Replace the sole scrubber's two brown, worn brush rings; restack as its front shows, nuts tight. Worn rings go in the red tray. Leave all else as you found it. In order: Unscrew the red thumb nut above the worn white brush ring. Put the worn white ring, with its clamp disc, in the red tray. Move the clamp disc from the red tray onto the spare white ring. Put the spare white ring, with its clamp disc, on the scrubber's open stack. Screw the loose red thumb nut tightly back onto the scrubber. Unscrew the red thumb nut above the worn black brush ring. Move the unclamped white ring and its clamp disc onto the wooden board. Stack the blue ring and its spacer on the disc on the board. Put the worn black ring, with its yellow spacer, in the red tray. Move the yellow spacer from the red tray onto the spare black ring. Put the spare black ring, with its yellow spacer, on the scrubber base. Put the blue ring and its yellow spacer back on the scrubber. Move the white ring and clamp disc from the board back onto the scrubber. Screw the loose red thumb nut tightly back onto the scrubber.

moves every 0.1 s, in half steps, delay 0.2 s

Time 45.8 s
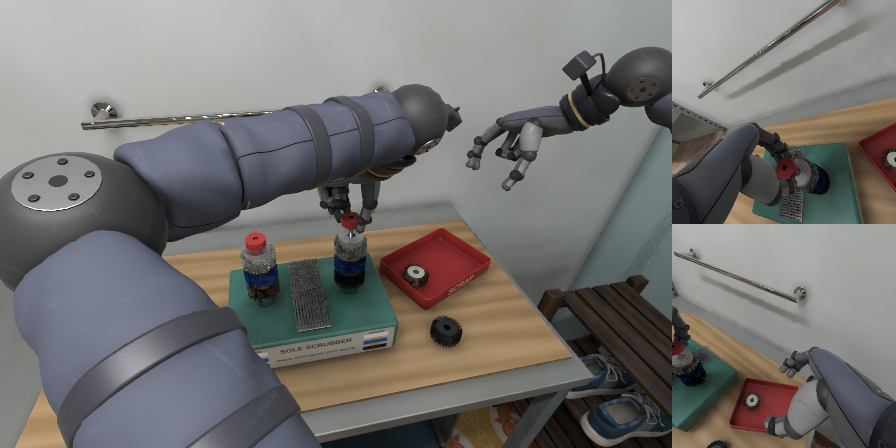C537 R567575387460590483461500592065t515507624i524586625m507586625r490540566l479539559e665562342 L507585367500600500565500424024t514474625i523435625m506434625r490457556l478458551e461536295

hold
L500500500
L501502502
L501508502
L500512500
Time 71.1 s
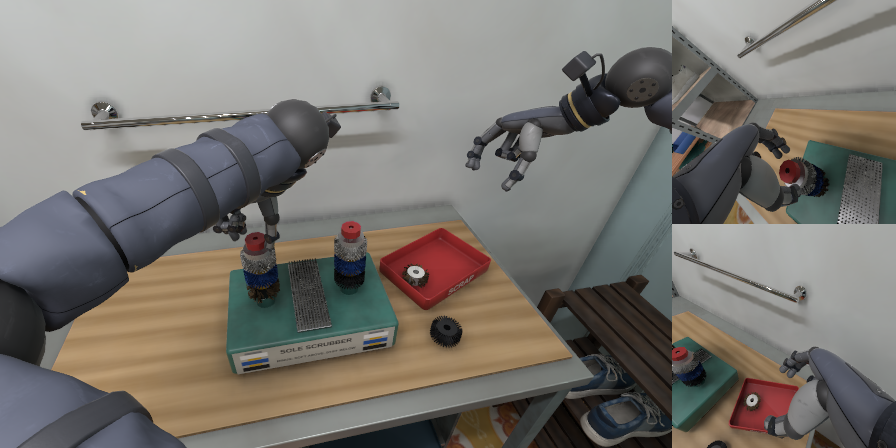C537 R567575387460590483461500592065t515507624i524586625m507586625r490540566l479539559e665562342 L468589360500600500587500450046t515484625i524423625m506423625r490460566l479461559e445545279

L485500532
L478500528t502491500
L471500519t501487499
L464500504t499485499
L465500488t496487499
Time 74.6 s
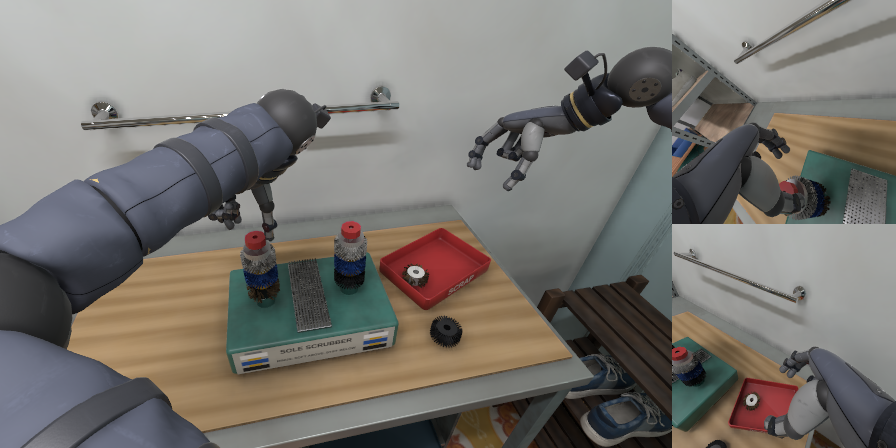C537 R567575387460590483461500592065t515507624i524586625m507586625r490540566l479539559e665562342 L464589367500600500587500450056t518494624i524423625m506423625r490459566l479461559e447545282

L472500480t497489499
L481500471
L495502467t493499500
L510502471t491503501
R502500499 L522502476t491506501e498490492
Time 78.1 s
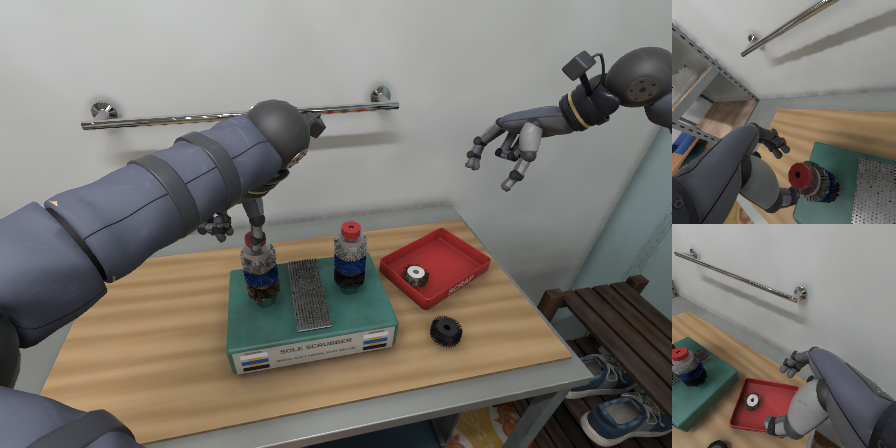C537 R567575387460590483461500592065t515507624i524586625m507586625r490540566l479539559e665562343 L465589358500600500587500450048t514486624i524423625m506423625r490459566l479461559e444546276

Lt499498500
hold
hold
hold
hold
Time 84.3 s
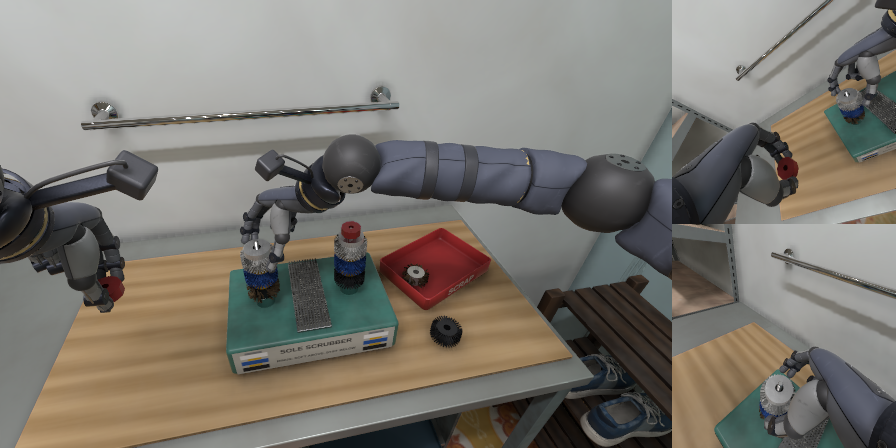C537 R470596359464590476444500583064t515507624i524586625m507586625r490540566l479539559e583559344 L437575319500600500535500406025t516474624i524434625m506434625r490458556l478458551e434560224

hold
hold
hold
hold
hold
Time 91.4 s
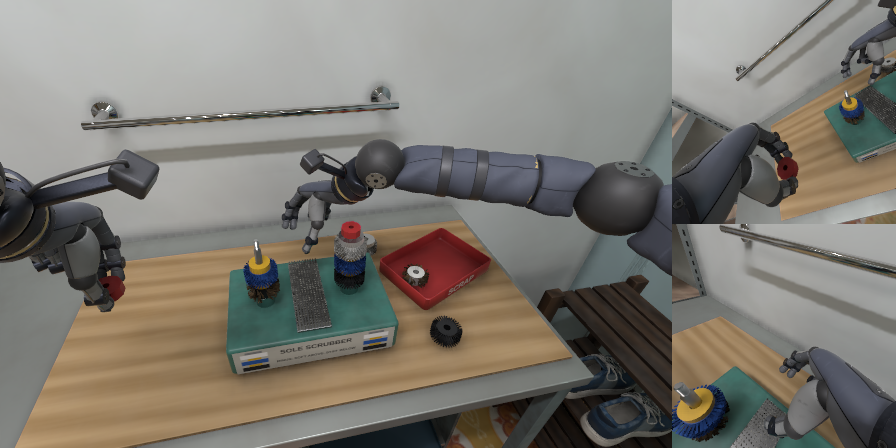C537 R482605380462590479452500588064t515507624i524586625m506587625r490540566l479540559e591563348 L437575319500600500535500406025t516474624i524434625m506434625r490457556l478458551e434560224

R460502442
R455514458
R463516474
R477510485
R491504495
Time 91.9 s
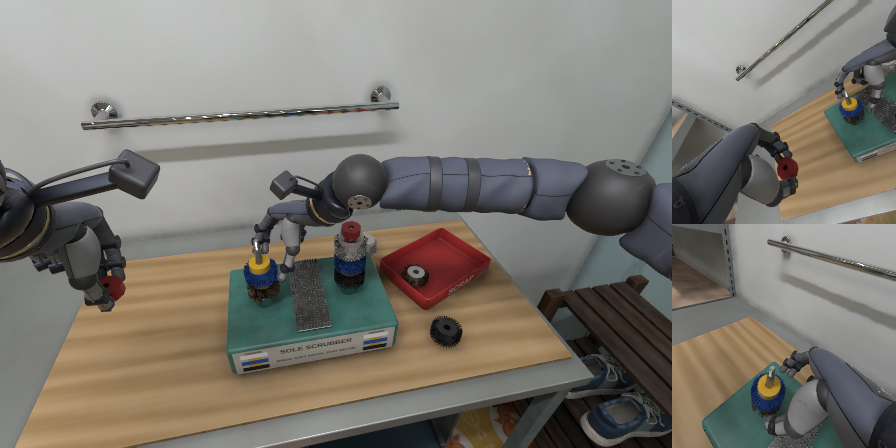C537 R472604361464590476444500583064t515507624i524586625m506587625r490540566l479540559e584562345 L437574319500600500535500406025t516474624i524434625m506434625r490457556l478458551e434560224

R499500498
hold
hold
hold
hold
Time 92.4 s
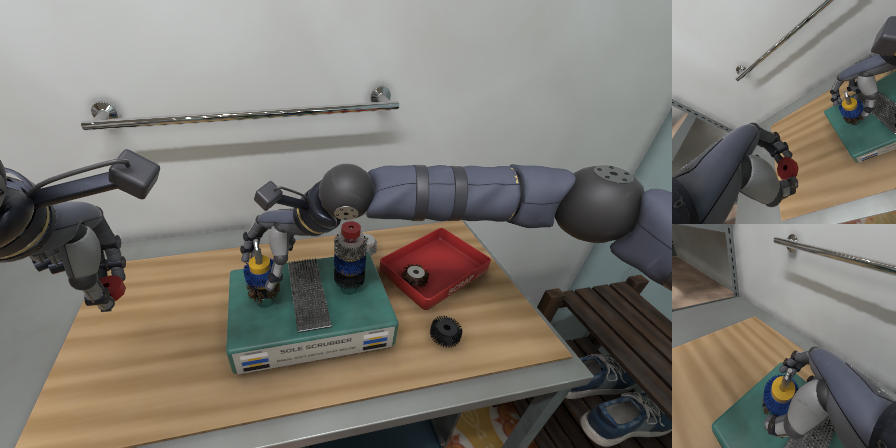C537 R469606359464590476444500583064t515507624i524586625m506587625r490540566l479540559e581562343 L437575319500600500535500406025t516474624i524434625m506434625r490457556l478458551e434560224

hold
Rt500509500i500491500m500492500
Rt500512500i500488500m500488500
Rt500502500i499499500m500499500
Rt500505500i499499500m500498500r500500499
Rt501511499i499497500m500497499r500500497l500500497
Rt501516498i500492499m500492498
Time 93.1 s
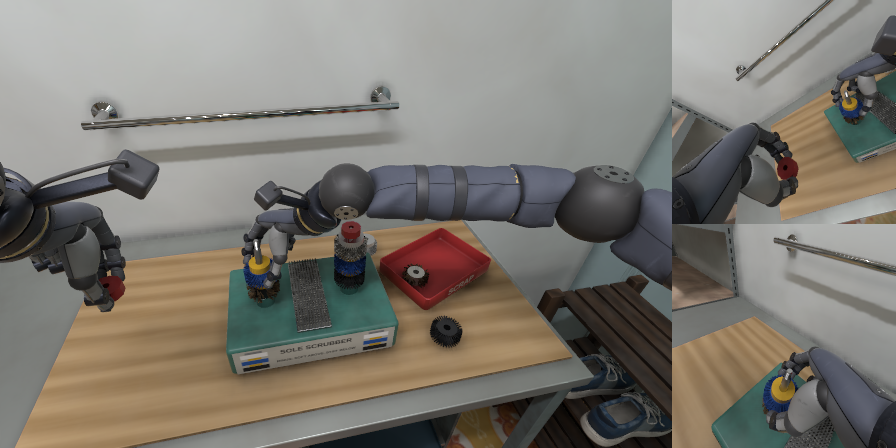C537 R469606359464590476444500583052t515513624i524580626m506581626r490540566l479540559e581562343 L437575319500600500535500406025t516474624i524434625m506434625r490457556l478458551e434560224

Rt501513498r500500497
Rt501515498i499492499m500492498r500500497l501500498
R500494500l501501498
R500484500r500500497l501501498
R500464500r500500497l500500498
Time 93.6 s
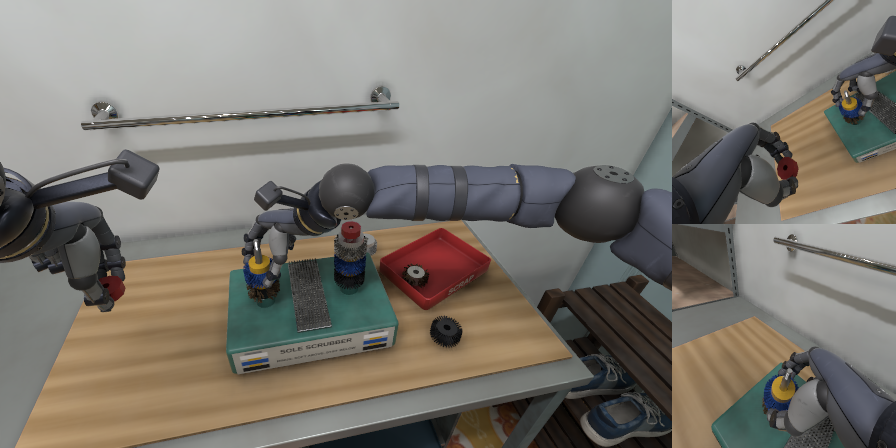C537 R469606359464590476444500583048t515516624i524578625m506579625r490540561l479540556e581562343 L437575319500600500535500406025t516474624i524434625m506434625r490457556l478458551e434560224

R500442500
R500424500t500515498r500501497l500500498
R500418500
R504426505
R510442511i500493499r499501499l500501499
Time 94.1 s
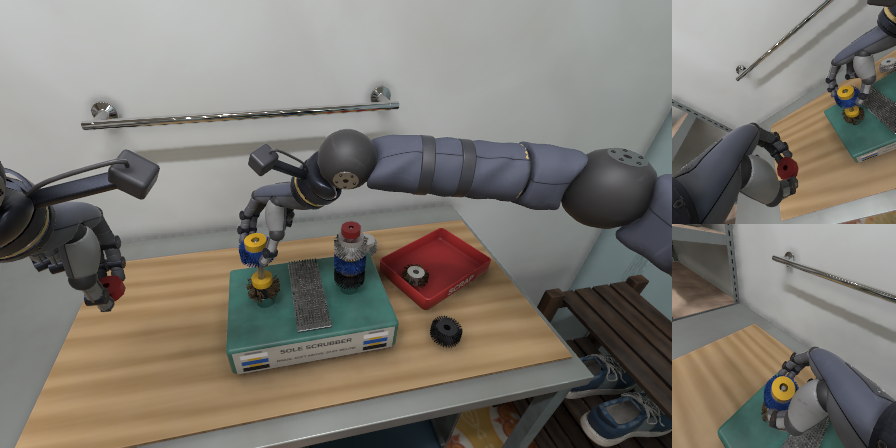C537 R469594359464590476444500583048t515515624i523578625m506579625r490540558l479540553e581557342 L437575319500600500535500406025t516474624i524434625m506434625r490457556l478458551e434560224

R522468523498504501500
R537494540500508500500
R551516555500512500500t501515498r500502499l500501499
R560532564500514500500
R565542568500514500500
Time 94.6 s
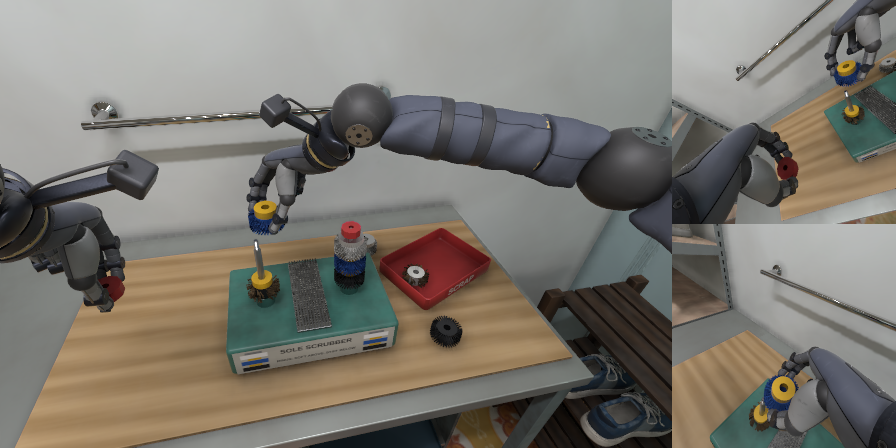C537 R475582366463590477448500585048t515515624i524578625m507579625r490542556l478541551e584551343 L437575319500600500535500406025t516474624i524434625m506434625r490457556l478458551e434560224

R565548568500514500500
R564550567500514500500
R563552565500514500500
R561552566500514500500
R562552568500514500500
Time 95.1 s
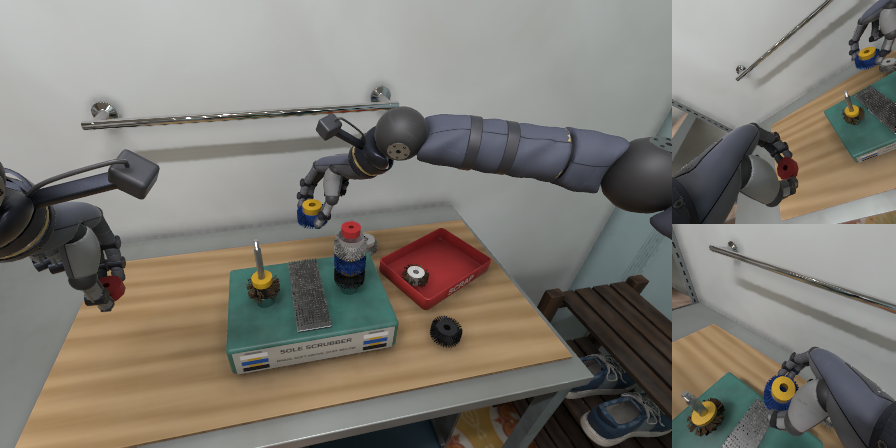C537 R492595385460590482460500591048t515515624i524578625m507579625r490543556l478542551e598556350 L437575319500600500535500406025t516474624i524434625m506434625r490457556l478458551e434560224

R562552568500514500500
R563552565500514500500
R561550566500514500500
R561550566500516500500
R554554556500514500500t502515497i499493499m500493499
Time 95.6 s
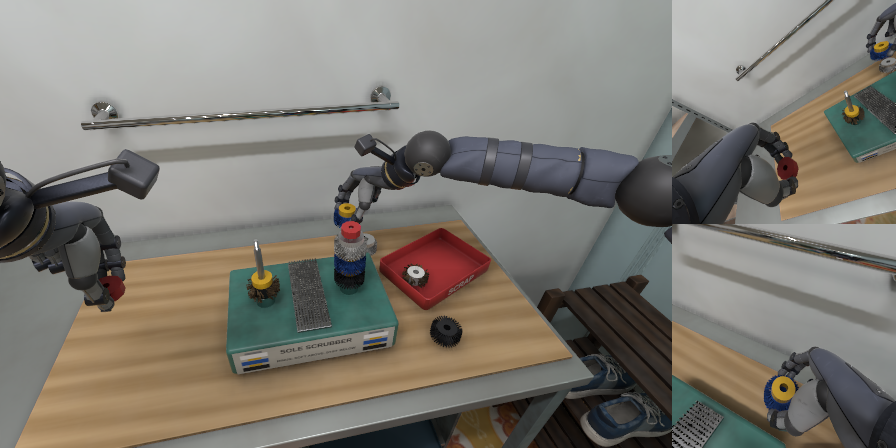C537 R508609403458590487472500596048t515515624i524578625m507579625r490543556l478542551e609564353 L437575319500600500535500406025t516474624i524434625m506434625r490457556l478458551e434560224

R538556541502510499500
R523558524
R509556509500502500500
R503546501
R500532500
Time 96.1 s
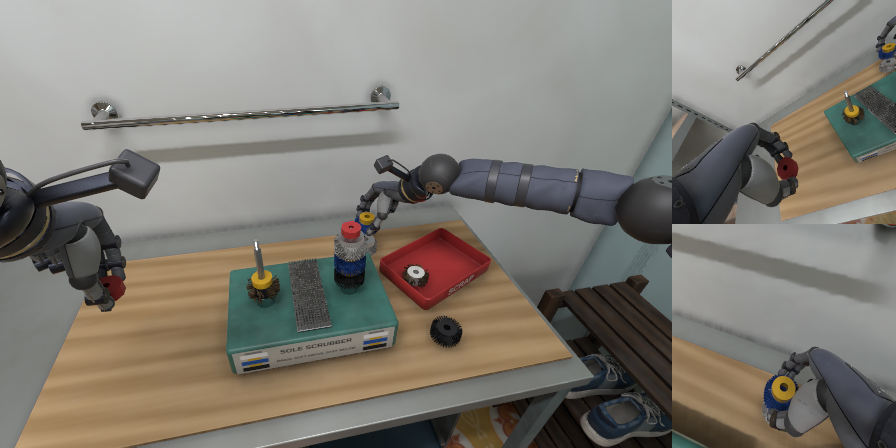C537 R519624415458590491481500598048t515516624i524578625m507579625r490543556l478542551e613572353 L437575319500600500535500406025t516474624i524434625m506434625r490457556l478458551e434560224

R500516500
hold
hold
R500500500
hold
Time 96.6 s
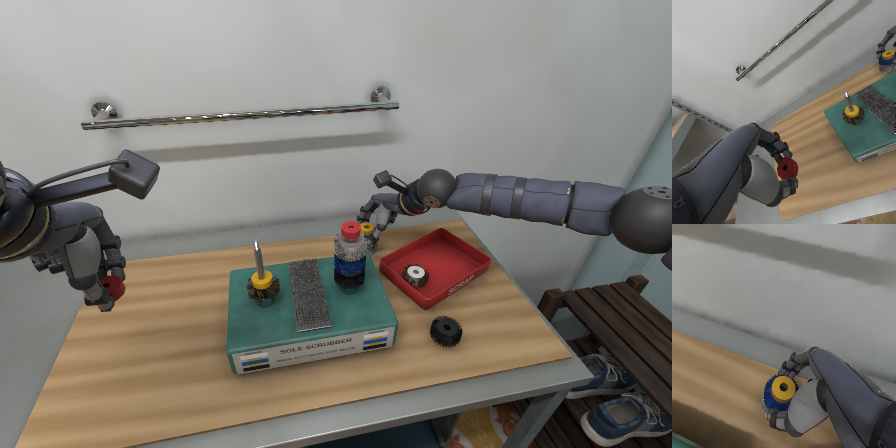C537 R519630415458590491481500598048t515516624i524578625m507579625r490543556l478542551e612576353 L437575319500600500535500406025t516474624i524434625m506434625r490457556l478458551e434560224

Lt502486496
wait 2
Rt501507500i499496500m500496500
R500498500t500499500i500499500m500499500
Rt500499500i500502500m500502500
R500498500t500498500i500503500m500503500
R500488500t500497500i500504500m500504500
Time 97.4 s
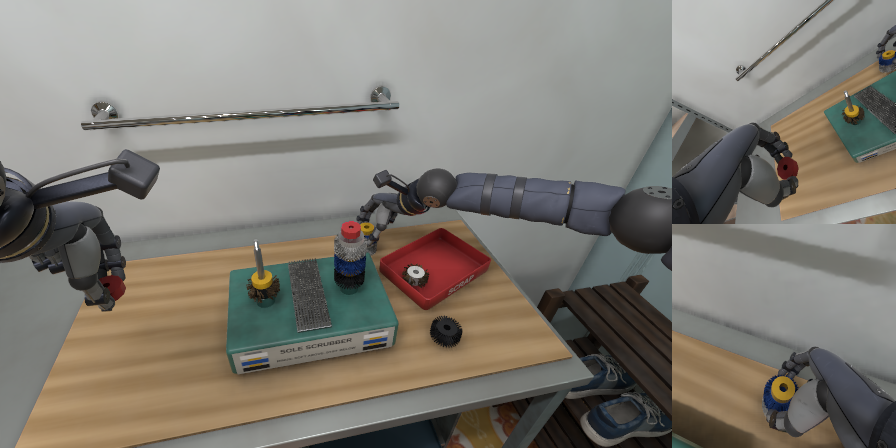C537 R519630415458590492481500598050t515514624i524578625m507580625r490543556l478542551e612576353 L437575319500600500535500406024t516474624i524434625m506434625r490457556l478458551e434560224

R500476500t500493500i500507500m500506500r500499502l500499501
R498456496t500494500m500504500r500496504l501497503
R490438494500498500500r500499505l500499504
R471432485500494500500r500499503l501498504
R448438472500490500500r500500506l501499506
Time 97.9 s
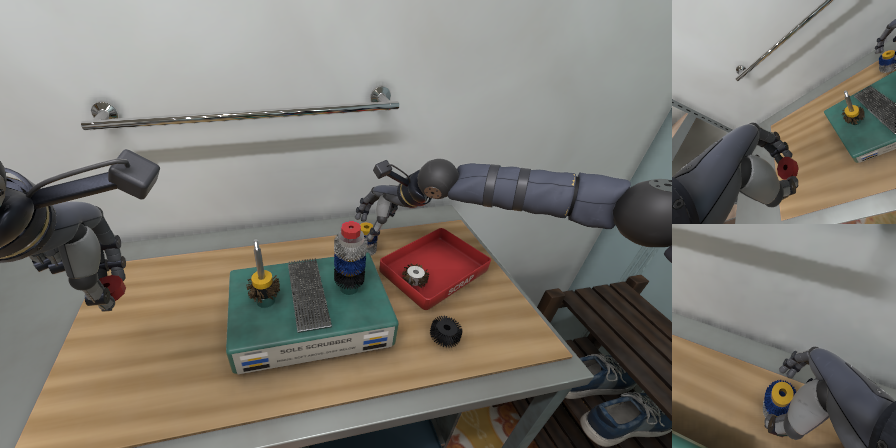C537 R518625415458590491481500598062t515508624i524586625m507586625r490542557l478541552e612573353 L437575319500600500535500406024t516474624i524434625m506434625r490457556l478458551e434560224

R432444462500488500500l501499504
R424450459500486500500r500500504
R422454454500484500500r500500502l500500501
R422456449500484500500l500500501
R425468439500484500500
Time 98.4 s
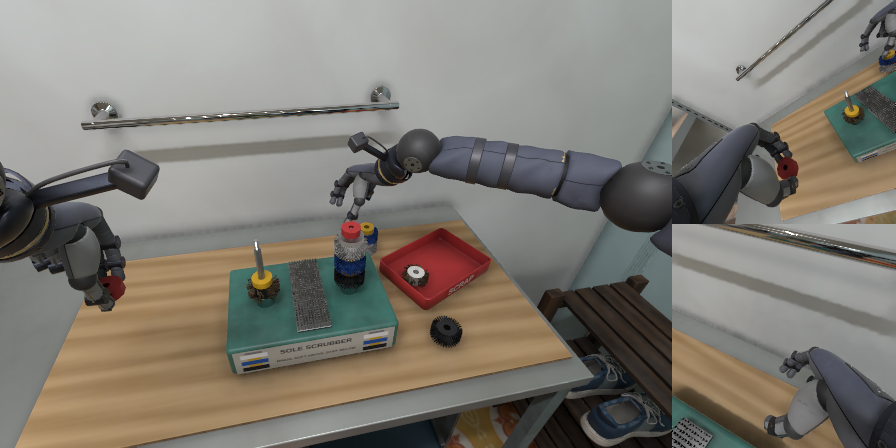C537 R502608406459590487470500596065t515507624i524587625m507586625r490541565l479539559e603565352 L437575319500600500535500406024t516474624i524434625m506434625r490457556l478458551e434560224

R430478430500484500500
R438492423500484500500
R446504417501484502500
R454518411501484502500
R460524410500484500500
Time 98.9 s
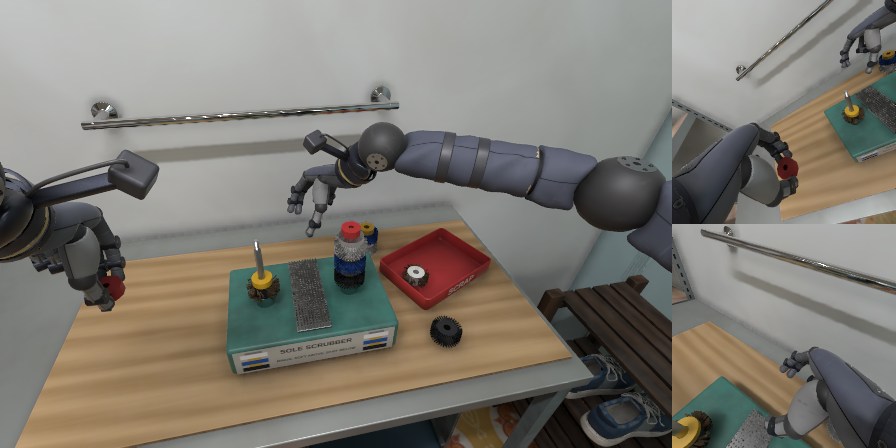C537 R483602387461590481456500590065t515507624i524587625m507586625r490540566l479539559e590562347 L437575319500600500535500406024t516474624i524434625m506434625r490457556l478458551e434560224

R464526413498486501500
R468526422498488501500 Lt500487497
R469530442500492500500
R470536461500496500500
R478532477
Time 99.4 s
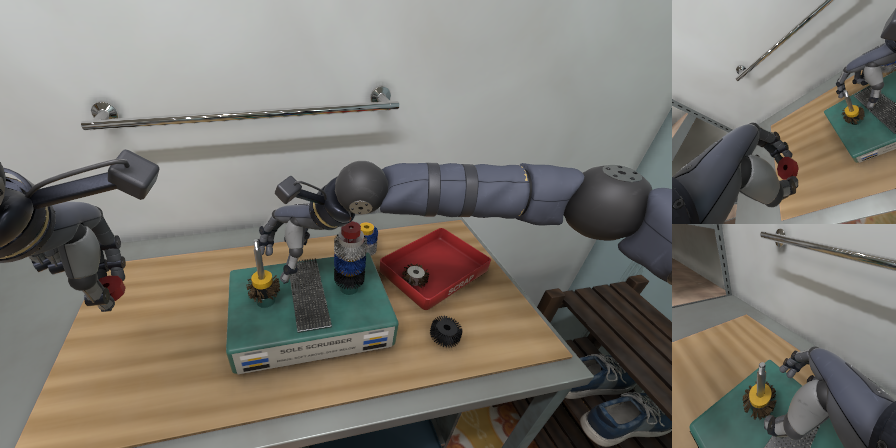C537 R474608364464590476445500583065t515507624i524587625m507586625r490540566l479539559e586564346 L437575319500600500535500406025t516474624i524434625m506434625r490457556l478458551e434560224

R486522489
R494510496
hold
hold
hold
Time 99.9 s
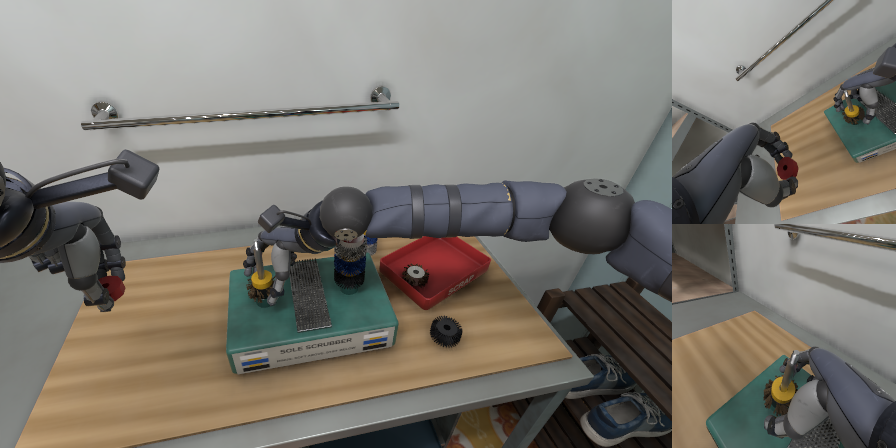C537 R469614359464590475444500583065t515507624i524587625m507586625r490540566l479539559e581567343 L437575319500600500535500406025t515474624i524434625m506434625r490457556l478458551e434560224

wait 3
Rt500509500i500492500m500491500
Rt500513500i500488500m500488500
Rt500502500i500497500m500496500
Rt500504500i500499500m500499499r500500499l500500499
Rt500510499i499499500m499497499r500500497l500500498
Rt501515498i499494499m499494498l501500497
R500494500r500500497
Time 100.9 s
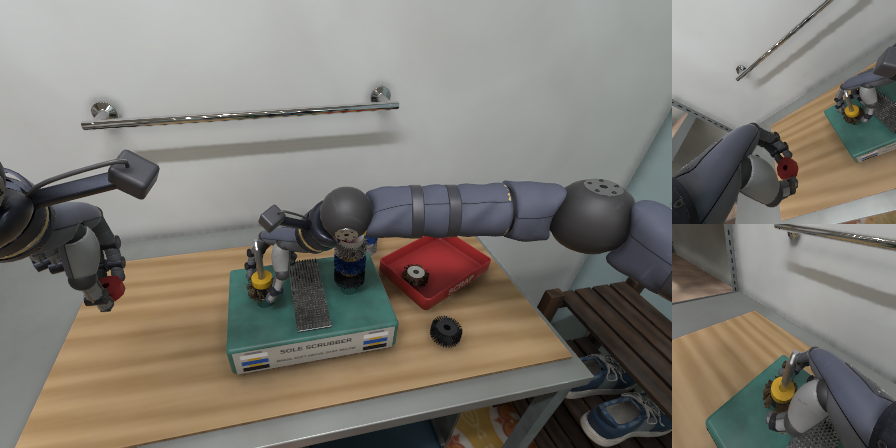C537 R469614359464590475444500583052t515512624i524580625m507580625r490540566l479539559e581567343 L437575319500600500535500406025t515474624i524434625m506434625r490457556l478458551e434560224

R500482500t500514498i500493499m500491498r500500497l501501497
R500462500t500514498r500500497
R500440500r500500497l500501498
R500424500r500500497l500500498
R500414500
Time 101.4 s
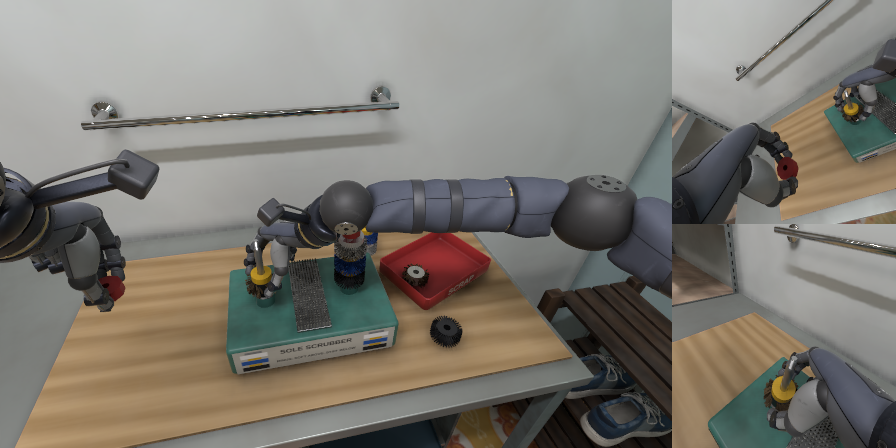C537 R469612359464590475444500583048t515516624i524578625m506579625r490540561l479539555e581565343 L437575319500600500535500406025t515474624i524434625m506434625r490457556l478458551e434560224

R500412500t500515498r500501497l500501498
R503412501
R507426505
R517446516500502500500r499501499l500501499
R534468532500504500500e529470510
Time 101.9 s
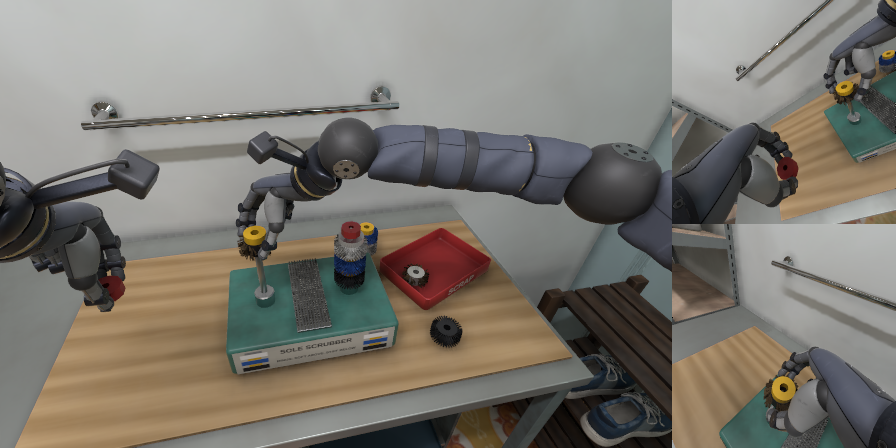C537 R469588359464590475444500583048t515515624i524578625m506579625r490541557l479541552e581554342 L437575319500600500535500406025t515474624i524434625m506434625r490457556l478458551e434560224

R553488550500506500500
R568500562500510500500
R578506569500510500500 Lt502486496
R582510567500510500500
R585518561500510500500
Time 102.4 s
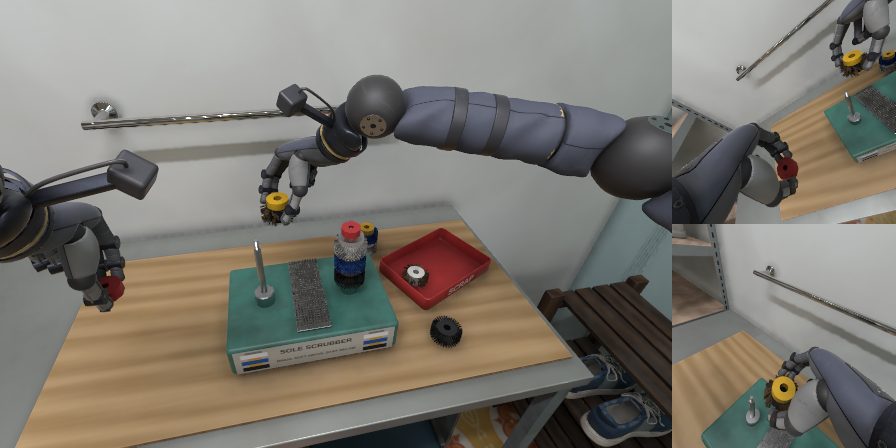C537 R478580368463590477448500585048t515515624i524578625m506579625r490542556l478542551e590548346 L437575319500600500535500406025t515474624i524434625m506434625r490457556l478458551e434559224

R587530551500512500500
R590538543499512498500e576528518
R589548532499510498500e580532514
R587556524500510500500
R586558520500510500500
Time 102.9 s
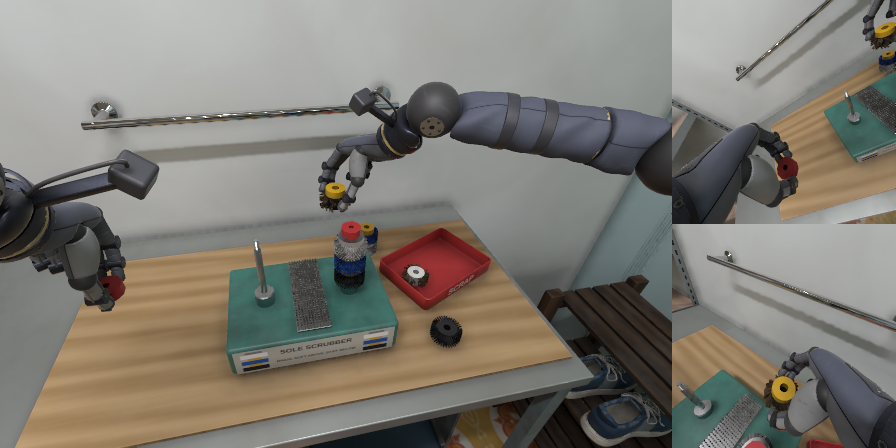C537 R503587386461590482458500591048t515515624i524578625m506579625r490542556l478542551e611552352 L437575319500600500535500406024t516474624i524434625m506434625r490457556l478458551e434560224

R587558518500510500500
R587560518500512500500
R587560518500512500500
R587560518499510498500
R587560518499510498500
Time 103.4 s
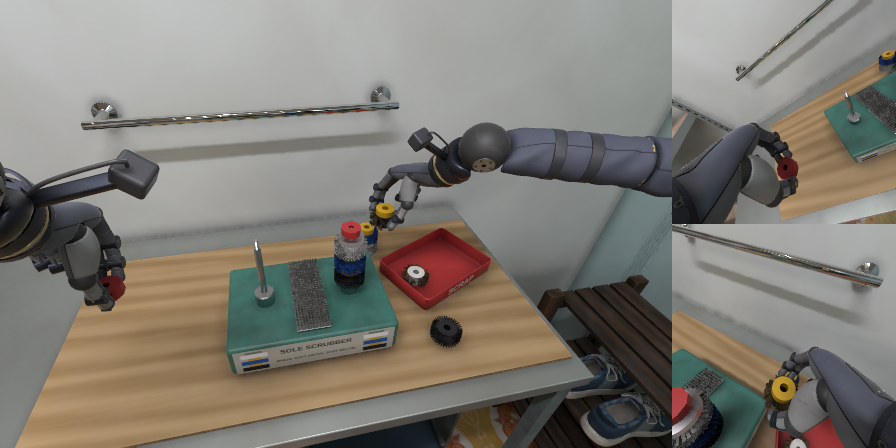C537 R526602392459590486467500595048t515515624i524578625m506579625r490542556l478542551e633560353 L437575319500600500535500406024t516474624i524434625m506434625r490457556l478458551e434559224

R587560518500510500500
R587560518500510500500
R577560516500510500500
R557562512500508500500
R535562507
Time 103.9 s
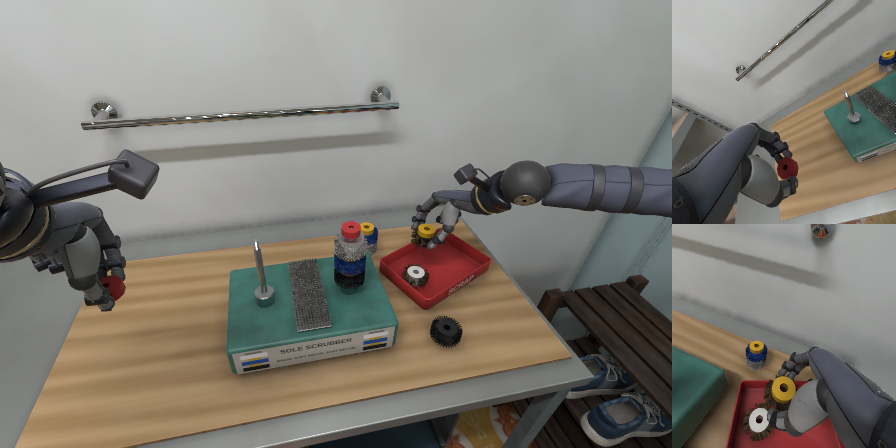C537 R550619398458590490477500597048t515515624i524578625m506579625r490542556l478542551e651568349 L437575319500600500535500406024t516474624i524434625m506434625r490457556l478458551e434559224

R515560504
R504550500
R499534498e496512500
R500518500e493500504
Re496500502
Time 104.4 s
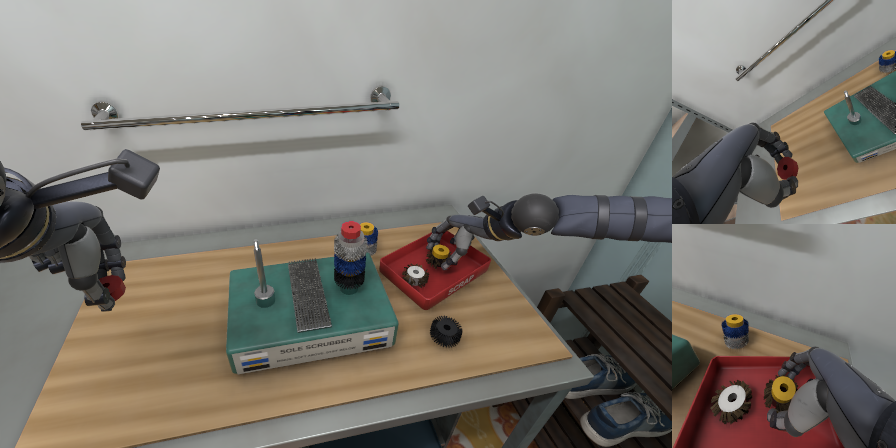C537 R558635400457590491480500598048t515515624i524578625m506579625r490542556l478542551e656576346 L437575319500600500535500406024t516474624i524434625m506434625r490457556l478458551e434559224

hold
L500500500t501487497i498508498
hold
hold
hold
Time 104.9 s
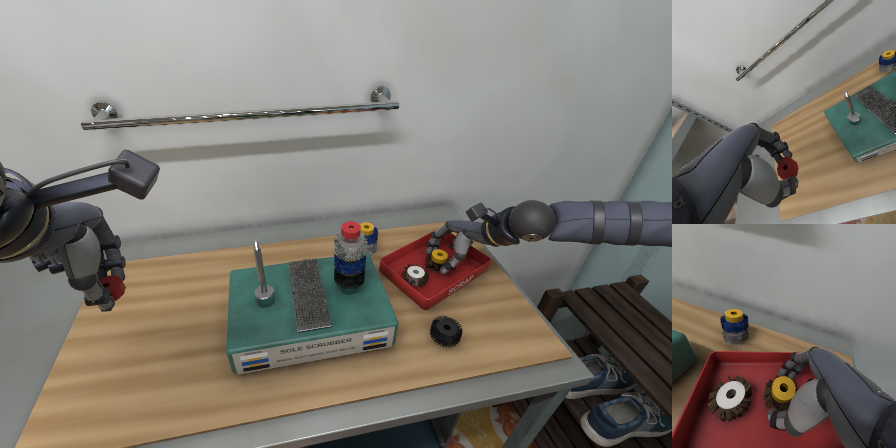C537 R558637400458590491480500598048t515515624i524578625m506579625r490542556l478542551e656576346 L437575319500600500535500406025t516474624i523434625m506434625r490457556l478458551e434559224

hold
Rt501508500i499497500m500496500
R500498500t500501500i500499500m500499500
Rt500498500i500501500m500501500
R500498500499500498500t500497500i500503500m500503500
R500492500502500490500t500497500i500504500m500504500
R498484501505500482500t500497500i500504500m500504500
R496480500506500475500t500497500i500503500m500502500r500499502l500499501
R496482500505500469500r500499506l500500503
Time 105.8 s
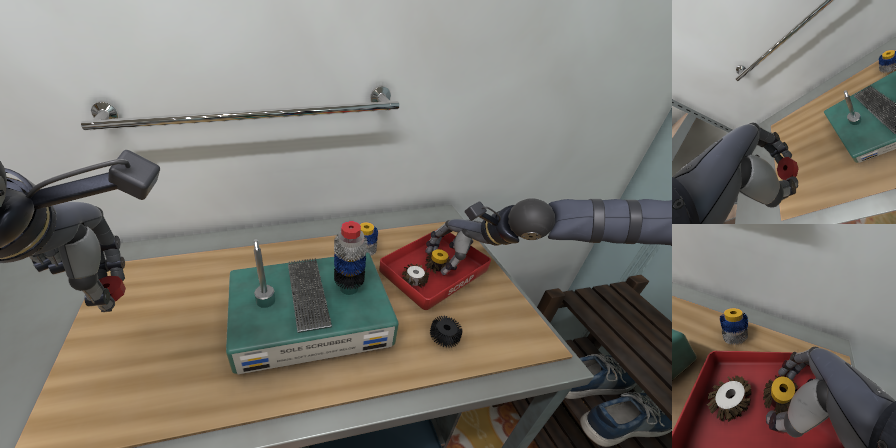C537 R559637400460591492480500598054t515512625i524581625m506582625r490542556l478542551e655575347 L437575319500600500535500406025t516474624i523434625m506434625r490457556l478458551e434559224

R495486498505500469500l500499503
R496492500505500469500l501498506
R497494499507500468500r500500502
R496494500506500471500r500500502l500500503 Lt500487497
R497496499504500480500r500500502l500500502
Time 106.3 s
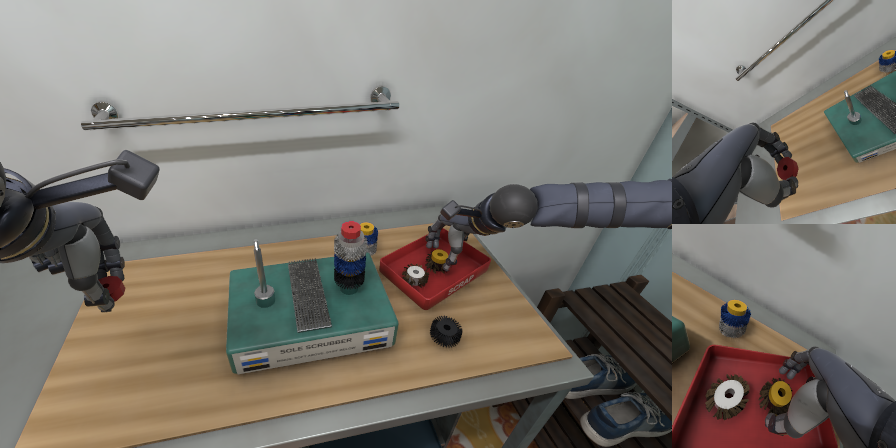C537 R559633400486599497480500598059t515509625i524583625m506584625r490541562l478540555e646569351 L437575319500600500535500406025t516474624i523434625m506434625r490457556l478458551e434559224

R499498498501500493500r500500502
Rr500500502
Li500507499
hold
hold
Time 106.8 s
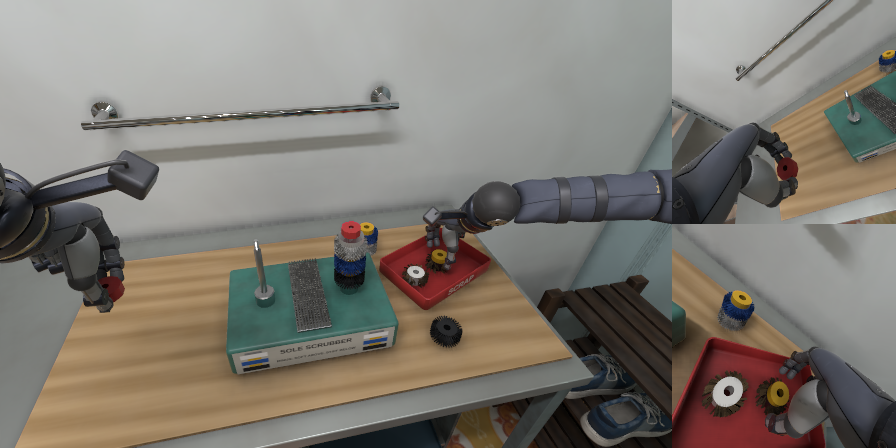C537 R559632400500600500481500598059t515509625i524584625m506584625r490541565l478539559e639566352 L437575319500600500535500406025t515474624i523434625m506434625r490457556l478458551e434559224

hold
hold
Rt500504500i500496500m500496500
Rt500512500i500488500m500488500
Ri500488500m500488500
Rt500511500i500488500m500488500
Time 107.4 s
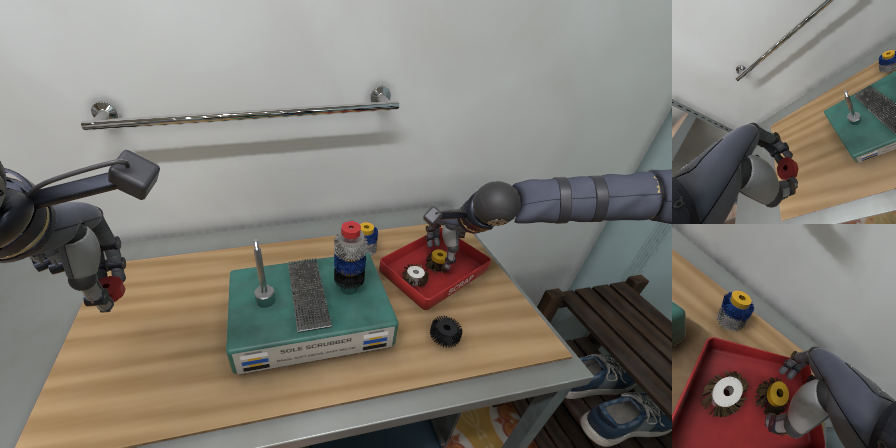C537 R559632400500600500481500598058t515510625i524583625m506583625r490541566l478539559e639566352 L437575319500600500535500406025t515474624i524434626m506434625r490457556l478458551e434559224

Rt500510500i500495500m500490500
Rt500509500i500495500m500495500
Rt500499500i500498500
Rt500503499i500497500m500498499
Rt501508498i499496499m500495498r500500497l501500498
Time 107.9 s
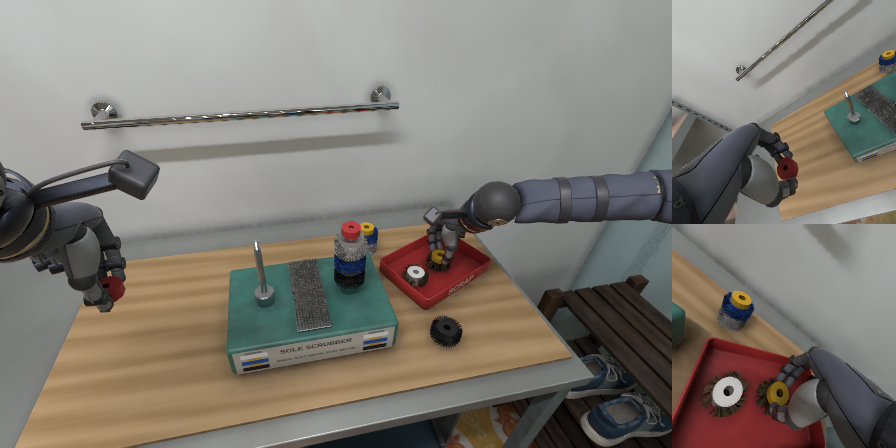C537 R559632400500600500481500598029t515524625i524569625m506568626r490541566l478539559e640566352 L437575319500600500535500406025t515474624i524434626m506434625r490457556l478458551e434559224

Rt501513497i499495499m500495498
Rt500508498i499497499m500497499r500500497l501501497 Lt502486497i498507498
R500490500t500509498i500495499m500494499r500500497
R499478498l501500498
R497462490500502500500r500500497l500500498
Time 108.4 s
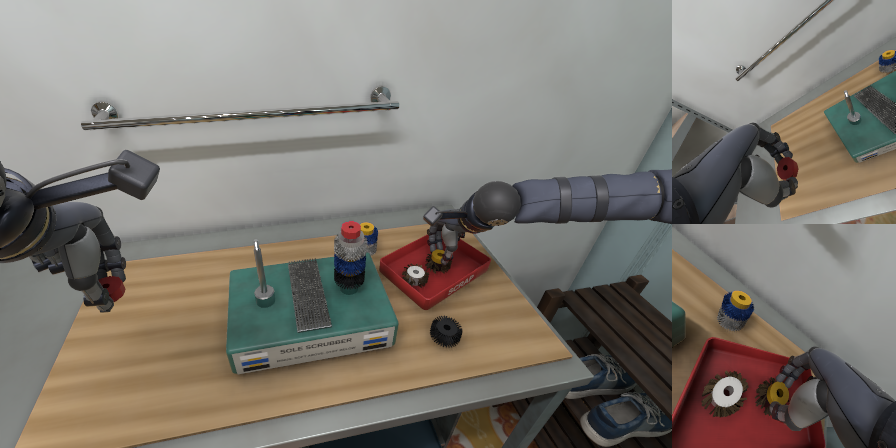C537 R559632400500600500481500598027t515525624i524567625m506567625r490541563l479539557e640566352 L437575319500600500535500406025t515474624i524434626m506434625r490457556l478458551e434559224

R496456478500506500500
R492466453500512500500i499496499r500501497l500500498
R489480427500518500500
R486490409500522500500t501510498r500501497l500501498
R484492399500526500500t501511498i499495499m500494498l500501498
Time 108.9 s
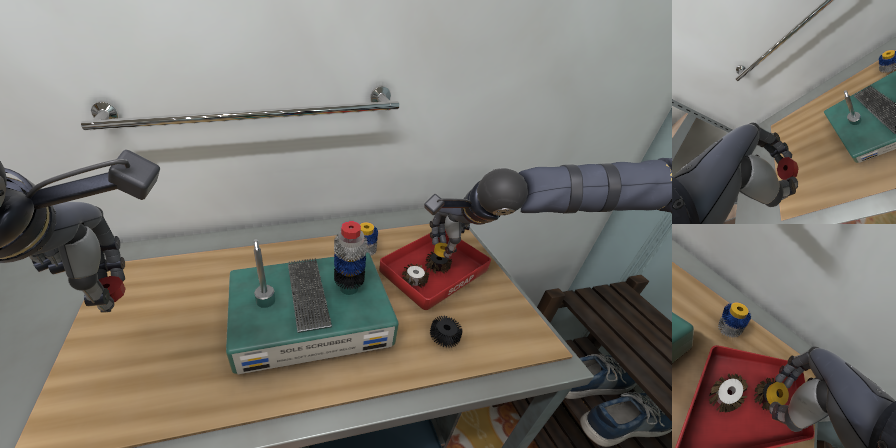C537 R558624394500600500485500599027t515524624i524567625m506567626r490541559l479540554e640562352 L437575319500600500535500406025t515474624i523434626m506434625r490457556l478458551e434559224

R482492395499528498500t501513497m500493497r500501498
R482490395499526498500i499494499l500501499e448490508
R485492405499524498500r500501499
R487494419497520499500
R490498443498514501500
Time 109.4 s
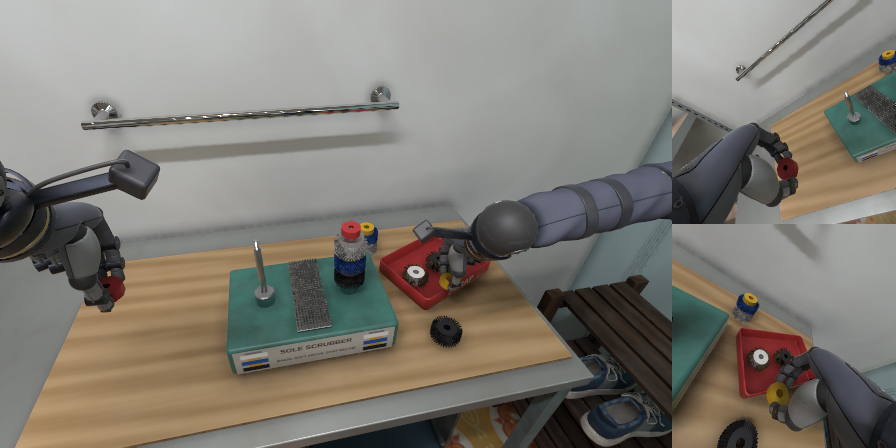C537 R554621370500600500506500600027t515525624i524567626m507567625r490542556l478541552e631560354 L437575319500600500535500406025t515474624i523434626m506434625r490457556l478458551e434559224

R494500465500508500500e476490501
R497500484499504498500t501511497i499495498m499494498e482488500
R500498496t500509498i499496499m499495499e496490500
Re500496500
hold
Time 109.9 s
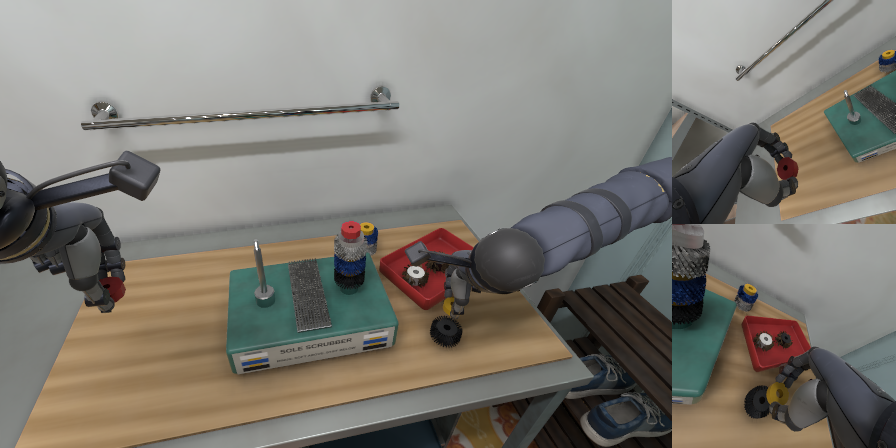C537 R552620354500600500520500598027t515524624i524566626m506566625r490543556l478542551e622559354 L437575319500600500535500406025t515474624i523434626m506434625r490457556l478458551e434560224

Rm500495498
hold
hold
R500510500
R500522500e498496501
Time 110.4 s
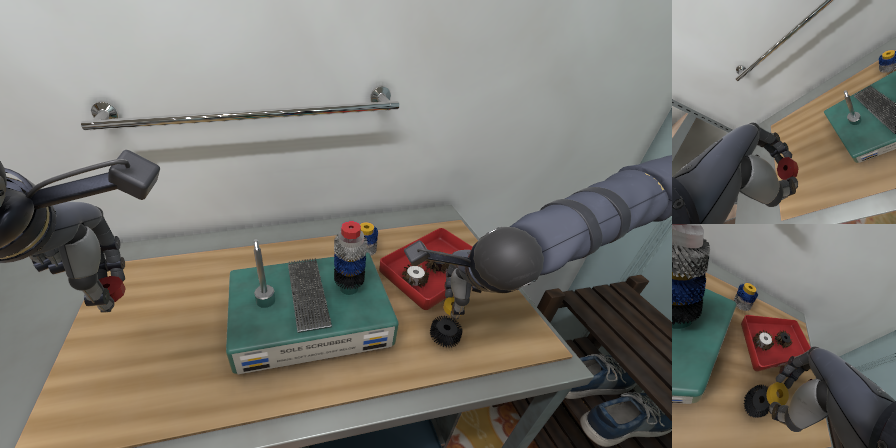C537 R552620354501600500520500598027t515524624i524566626m506566626r490543556l478542551e622558354 L437575319500600500535500406025t515474624i523434626m506434625r490457556l478458551e434560224

R501536502e488492499
R501546502e494504501
R501544502
R501534502
R503522501
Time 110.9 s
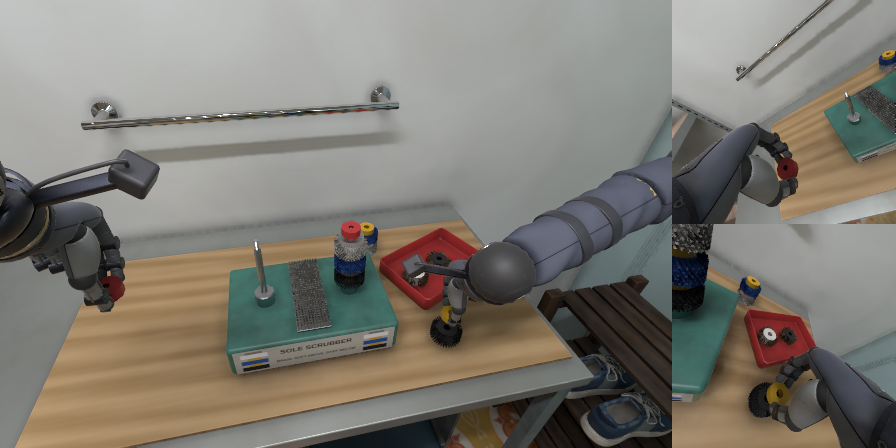C537 R552627354501600500520500598027t515524624i524566626m506566625r490543556l478542551e621559354 L437575319500600500535500406025t515474624i523434626m506434625r490457556l478458551e434560224

R502518499
hold
R499504498
Rt500511498
Rt500512498i500495499m500494498
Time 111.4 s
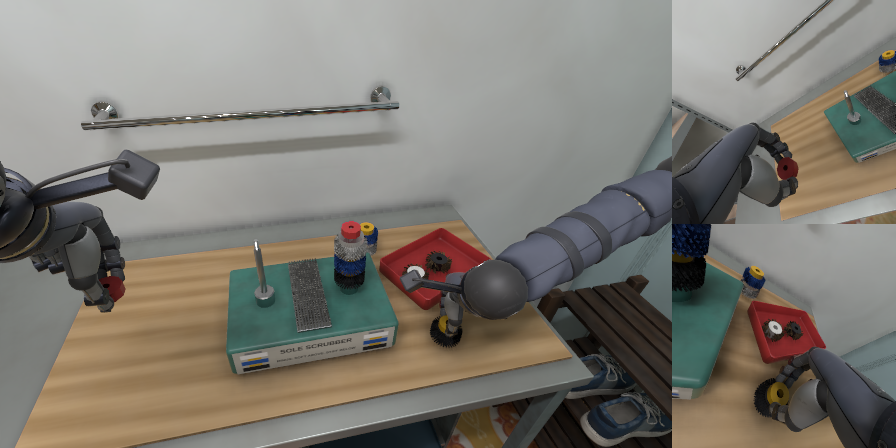C537 R552633355500600500520500598027t515524624i524566626m506566625r490543556l478542551e620562354 L437574319500600500535500406025t515474624i523434626m506434625r490457556l478458551e434560224

Rt500513497i499494498
hold
Rt500510498i499496499m500495498
R502502499t500503499i500499500m500498499
R502500499t500499500i500501500m500501500
Rt500498500i500502500m500502500
R500500500499500503500t500497500i500504500m500503500
R502498499502500513500t500496500i500505500m500504500
R504496498505500524500t500489500i500512500m500512500r500500503l501498502
R506496499508500530500t500485500i500516500m500517500r500499504l501498503
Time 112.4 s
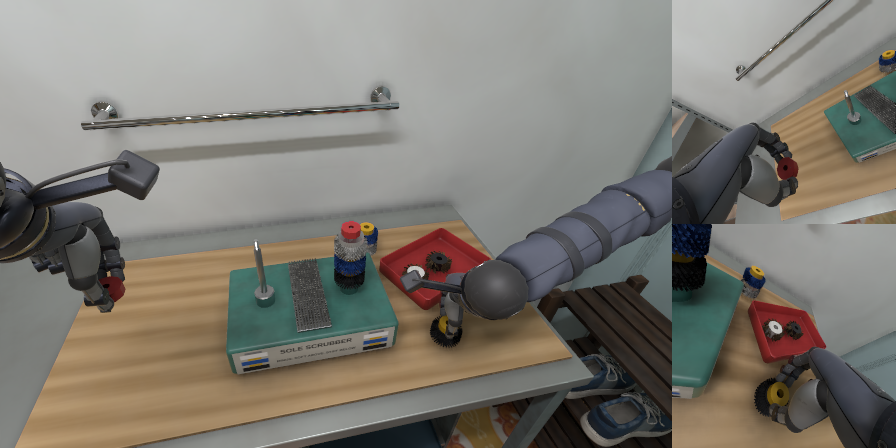C537 R552633354500600500520500598031t515522624i524569625m506569625r490543556l478542551e620562354 L437575319500600500535500406025t515474624i523434626m506434625r490457556l478458551e434560224

R506498499508500530500t500488500r500498507l501498506
R504500498505500529500t500494500r500499504
R504498498505500529500r500500504
R504498500508500530500r500500502l500500502
R504500500507500528500r500500502l500500502
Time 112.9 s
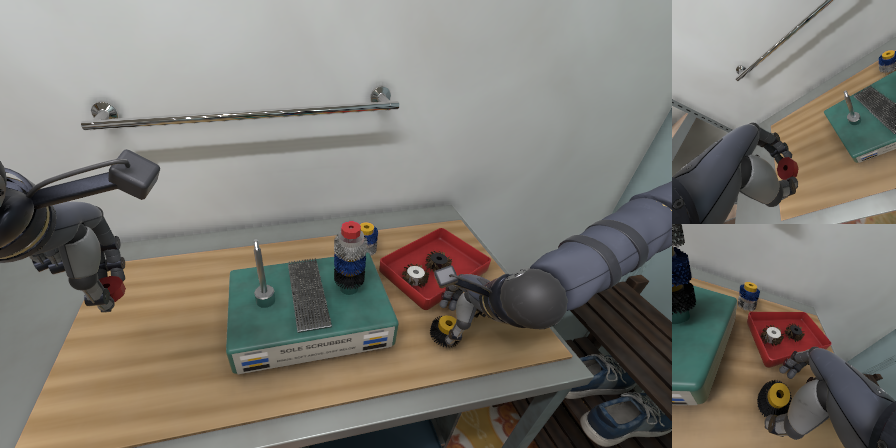C537 R552633354475597505520500598064t515507624i524586625m506586625r490541562l479539557e632565354 L437575319500600500535500406025t515474624i523434626m506434625r490457556l478458551e434560224

R504504498503500516500r500500502
R502512499
R498520501r500499501
R498526501r500499501
R500524500
